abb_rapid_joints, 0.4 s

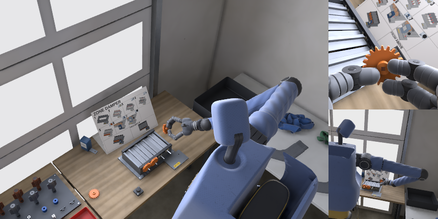R joints 12 85 -62 123 18 -11 119, 622 -415 150, 80 40 -46, 60 -63 49, 6, tips 0 -16 159, 15 15 161, -15 10 158. Torso joints 900. Base. Camera -164 689 1736, 42 -55 -72, -76 -64 5
MoveAbsJ [11.9,85.4,-62.2,122.9,18.3,-11.2,119.3], vmax, fine, tool0;
g_MoveTo 6.0;
Set_thumb [0.0,-16.3,158.5];
Set_index [15.2,14.8,160.5];
Set_middle [-15.2,9.6,158.2];
Set_torso [899.7];
Set_base [0.0,0.0,0.0];

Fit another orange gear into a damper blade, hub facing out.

MoveAbsJ [4.9,76.6,-70.2,129.2,46.9,-18.4,111.0], vmax, fine, tool0;
g_MoveTo 0.0;
Set_thumb [0.0,-12.7,156.0];
Set_index [15.2,9.3,157.6];
Set_middle [-15.2,10.0,157.9];
Set_torso [901.2];
